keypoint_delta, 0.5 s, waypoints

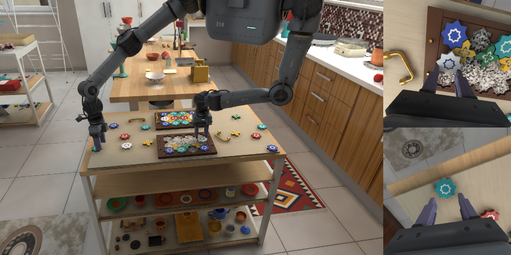R -439 739 1060, 0 100 0, 1 0 100, 52. L 64 734 1145, 0 100 0, -99 0 -16, 39. Base. Camera 785, 1 51 86, 100 -2 0

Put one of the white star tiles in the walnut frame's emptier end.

R500516499501500519500500483 L500514501485499498515499503 B500500500
